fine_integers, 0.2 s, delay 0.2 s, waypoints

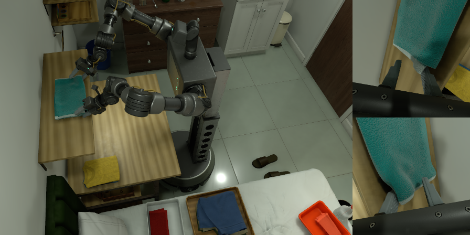R 672 -110 1233, 77 15 -63, 63 0 77, 44. L 655 140 1233, 81 -4 -58, -58 -10 -81, 40. Base. Camera 434 1045 2429, -17 -54 -82, -97 24 5
67157,-11044,123345,16714,17916,9516,4391,65520,14039,123265,-17370,16095,-9330,4045,0,0,0

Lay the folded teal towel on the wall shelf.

66921,-11038,123671,16643,17947,9542,5051,65351,14908,123592,-17491,16128,-9316,4601,-17,0,0
